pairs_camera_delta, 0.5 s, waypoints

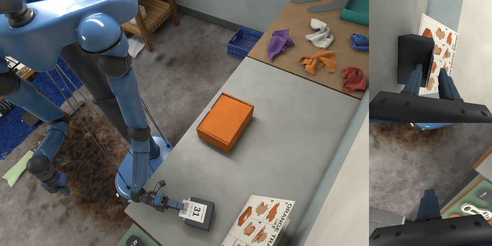R -536 316 1105, 17 68 72, 99 -14 -10, 0. L -12 385 1107, 94 18 -27, -15 -50 -85, 36. Base. Camera 2030, -15 -50 -85

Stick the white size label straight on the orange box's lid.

R: position x=+0 y=+0 z=+0 grip=+1 | L: position x=+0 y=+0 z=+0 grip=-36 | base forward=+0 left=+0 turn_left=+0.0
